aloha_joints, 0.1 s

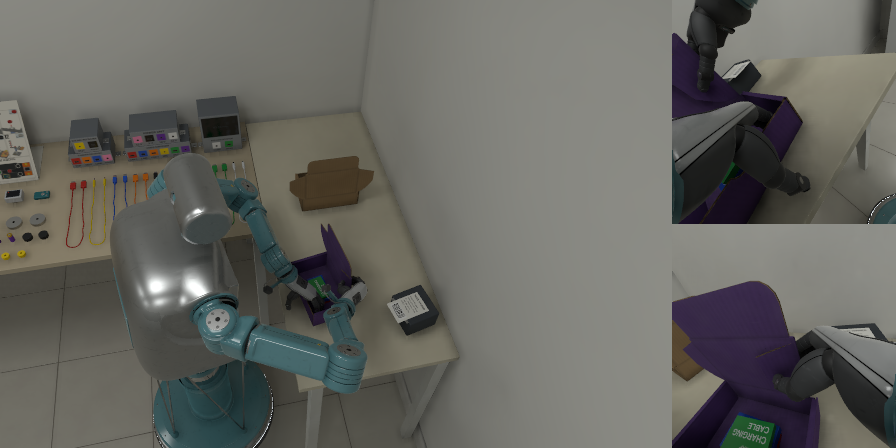R joints 101 46 -134 114 148 26 9, 488 -81 933, 3 82 -57, 100 -4 0, 5, tips 15 40 121, 21 59 123, 4 62 123. L joints 56 19 -89 112 22 -67 66, 351 -60 821, -12 -12 -99, -83 56 3, 74, tips 15 -2 124, 21 -92 126, 4 -91 125. Torso joints 315. Base. Camera -21 -885 2387, 31 55 -78, 90 -42 6
[0.972, 0.339, -1.557, 1.961, 0.392, -1.177, 1.152, 0.78, 0.015, -0.002, 0.124, 0.021, -0.092, 0.126, 0.004, -0.091, 0.125, 1.761, 0.798, -2.333, 1.995, 2.575, 0.450, 0.150, 0.05, 0.015, 0.040, 0.121, 0.021, 0.059, 0.123, 0.004, 0.062, 0.123, 0.315, 0.000, 0.000, 0.000]

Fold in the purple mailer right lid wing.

[0.973, 0.332, -1.560, 1.923, 0.437, -1.161, 1.133, 0.86, 0.015, -0.001, 0.124, 0.021, -0.092, 0.125, 0.004, -0.106, 0.126, 1.758, 0.779, -2.326, 1.978, 2.583, 0.448, 0.155, 0.01, 0.016, 0.047, 0.119, 0.021, 0.051, 0.121, 0.004, 0.059, 0.123, 0.314, 0.000, 0.000, 0.000]
